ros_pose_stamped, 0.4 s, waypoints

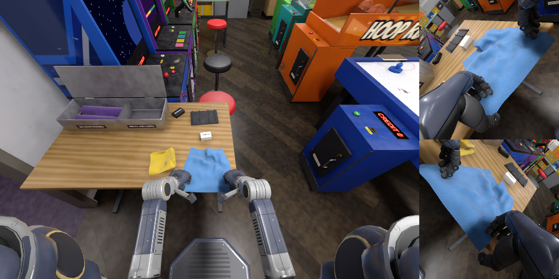R 377 -91 16, -4 -1 -100, 94 34 -4, 41, tips 15 19 124, 21 75 126, 4 75 125, -12 75 122, -28 76 109. L 377 110 16, -4 1 -100, -94 33 4, 40, tips 15 -19 124, 21 -74 125, 4 -75 125, -13 -75 121, -27 -77 109. Base. Head 0 52. Camera 106 0 710, 61 0 -79, 0 -100 0
right_pose: {position: {x: 0.3771, y: -0.0915, z: 0.0164}, orientation: {x: -0.572, y: -0.820, z: 0.017, w: 0.013}}
right_gripper: {position: 0.0409}
right_thumb: {thumb_x: 0.0151, thumb_y: 0.0188, thumb_z: 0.1244}
right_index: {index_x: 0.0206, index_y: 0.0748, index_z: 0.1255}
right_middle: {middle_x: 0.0040, middle_y: 0.0745, middle_z: 0.1251}
right_ring: {ring_x: -0.0124, ring_y: 0.0747, ring_z: 0.1218}
right_little: {little_x: -0.0277, little_y: 0.0765, little_z: 0.1092}
left_pose: {position: {x: 0.3765, y: 0.1102, z: 0.0160}, orientation: {x: 0.576, y: -0.817, z: -0.017, w: 0.014}}
left_gripper: {position: 0.0404}
left_thumb: {thumb_x: 0.0149, thumb_y: -0.0188, thumb_z: 0.1241}
left_index: {index_x: 0.0209, index_y: -0.0737, index_z: 0.1249}
left_middle: {middle_x: 0.0038, middle_y: -0.0747, middle_z: 0.1249}
left_ring: {ring_x: -0.0129, ring_y: -0.0750, ring_z: 0.1215}
left_little: {little_x: -0.0273, little_y: -0.0768, little_z: 0.1093}
base: {forward: 0.0000, left: 0.0000, turn_left: 0.000}
head: {pan: -0.001, tilt: 0.908}

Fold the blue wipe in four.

right_pose: {position: {x: 0.3656, y: -0.0912, z: 0.0138}, orientation: {x: -0.572, y: -0.820, z: 0.021, w: 0.015}}
right_gripper: {position: 0.0402}
right_thumb: {thumb_x: 0.0152, thumb_y: 0.0188, thumb_z: 0.1244}
right_index: {index_x: 0.0211, index_y: 0.0734, index_z: 0.1251}
right_middle: {middle_x: 0.0041, middle_y: 0.0743, middle_z: 0.1255}
right_ring: {ring_x: -0.0124, ring_y: 0.0747, ring_z: 0.1217}
left_pose: {position: {x: 0.3651, y: 0.1100, z: 0.0149}, orientation: {x: 0.576, y: -0.817, z: -0.020, w: 0.017}}
left_gripper: {position: 0.0408}
left_thumb: {thumb_x: 0.0151, thumb_y: -0.0187, thumb_z: 0.1241}
left_index: {index_x: 0.0210, index_y: -0.0734, index_z: 0.1255}
left_middle: {middle_x: 0.0048, middle_y: -0.0747, middle_z: 0.1259}
left_little: {little_x: -0.0274, little_y: -0.0770, little_z: 0.1093}
